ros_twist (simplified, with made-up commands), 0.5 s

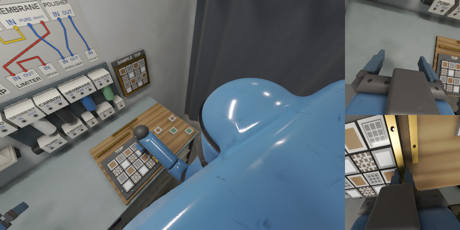R 417 -193 59, 0 0 -100, -1 -100 0, 15. L 492 330 269, 60 0 -80, 0 -100 0, 94. Base. Camera 82 -56 821, 43 -46 -77, -73 -68 0

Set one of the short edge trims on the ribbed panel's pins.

right_twist: {linear: {x: -0.001, y: -0.001, z: -0.007}, angular: {x: 0.00, y: 0.00, z: -0.01}}
right_gripper: {position: 0.030}
left_twist: {linear: {x: 0.000, y: 0.000, z: 0.000}, angular: {x: 0.00, y: 0.00, z: 0.00}}
left_gripper: {position: 0.094}
cmd_vel: {linear: {x: 0.000, y: 0.000}, angular: {z: 0.000}}
